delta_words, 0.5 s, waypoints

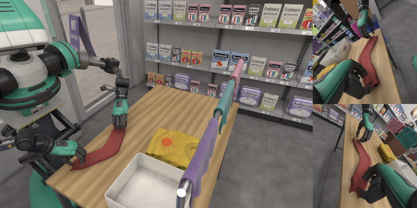R -357 626 531, 5 100 2, 87 -6 48, 29, tips 15 25 124, 21 69 125, 4 69 125, -13 69 121, -27 71 110. L -208 624 763, -1 100 -5, 7 5 100, 29, tips 15 -25 124, 21 -69 126, 4 -69 125, -13 -70 122, -28 -71 110. Base. Camera 666, -1 55 84, 100 2 0

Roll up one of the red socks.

R right 2 up 32 near 2 ccw 1 open 6t500496500i500503500m500502500r500502500l500503500 L left 1 up 32 near 2 tipaway 0 open 6t500504500i500497500m500497500r500496500l500496500 B500500500
